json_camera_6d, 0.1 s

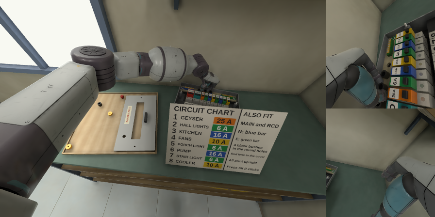R 564 -59 320, 0 62 79, 54 -66 52, 119, tips 21 -14 152, 30 130 154, 6 130 155. L 275 -120 816, -5 45 89, -95 25 -18, 6, tips 22 -40 153, 24 -77 155, 9 -56 78. Base. Head 3 52. Camera 623, 0 -62 -79
{"right": {"position": [0.564, -0.059, 0.320], "rotation": [-0.843, -0.423, 0.332, 0.538, -0.662, 0.522], "gripper": 0.119, "thumb": [0.021, -0.014, 0.152], "index": [0.030, 0.130, 0.154], "middle": [0.006, 0.130, 0.155]}, "left": {"position": [0.275, -0.120, 0.816], "rotation": [0.302, 0.857, -0.417, -0.952, 0.250, -0.176], "gripper": 0.006, "thumb": [0.022, -0.040, 0.153], "index": [0.024, -0.077, 0.155], "middle": [0.009, -0.056, 0.078]}, "base": [0.000, 0.000, 0.000], "head": [0.051, 0.903]}

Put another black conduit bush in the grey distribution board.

{"right": {"position": [0.564, -0.059, 0.320], "rotation": [-0.844, -0.421, 0.333, 0.537, -0.663, 0.522], "gripper": 0.119, "thumb": [0.021, -0.014, 0.152], "index": [0.030, 0.130, 0.154], "middle": [0.006, 0.130, 0.155]}, "left": {"position": [0.275, -0.120, 0.816], "rotation": [0.302, 0.857, -0.417, -0.952, 0.249, -0.176], "gripper": 0.007, "thumb": [0.022, -0.039, 0.152], "index": [0.023, -0.077, 0.154], "middle": [0.009, -0.056, 0.078]}, "base": [0.000, 0.000, 0.000], "head": [0.051, 0.903]}
